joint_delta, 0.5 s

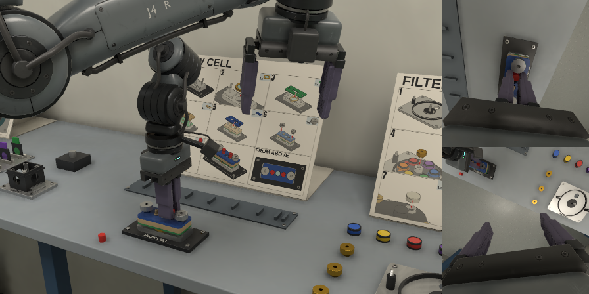R joints 1 1 -15 111 33 -115 89, 398 -149 321, -6 21 -98, 97 -22 -10, 94. L joints 40 23 -104 78 -44 -37 -90, 278 107 59, 0 0 -100, -72 -69 0, 13. Torso joints 772. Base. Camera 124 -771 521, 26 90 -36, 96 -29 -3

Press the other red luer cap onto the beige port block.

L507527507565470473532518 B500500500
